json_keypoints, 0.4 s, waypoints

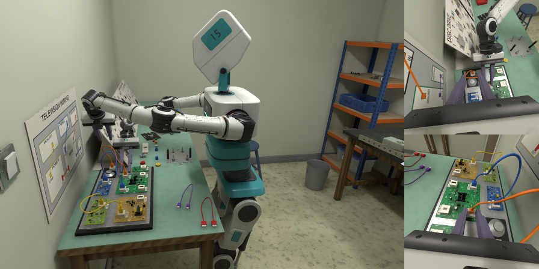R 543 -18 911, 1 71 -71, 100 -1 0, 26. L 619 -15 1092, 0 -56 -83, -100 -1 1, 36. Base. Camera 358 1167 1565, -15 -92 -37, -99 15 2
{"right": {"points": [542.0, -102.6, 996.1, 520.5, -17.4, 911.2, 566.2, -17.9, 911.4]}, "left": {"points": [618.9, 52.5, 1191.9, 591.0, -14.8, 1092.5, 646.7, -14.3, 1092.2]}, "base": [0.0, 0.0, 0.000]}

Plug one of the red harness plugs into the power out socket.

{"right": {"points": [540.5, -175.3, 1078.7, 519.1, -90.2, 993.8, 564.8, -90.6, 994.0]}, "left": {"points": [618.8, 52.5, 1191.9, 590.9, -14.7, 1092.5, 646.6, -14.2, 1092.1]}, "base": [-0.1, 0.0, 0.000]}
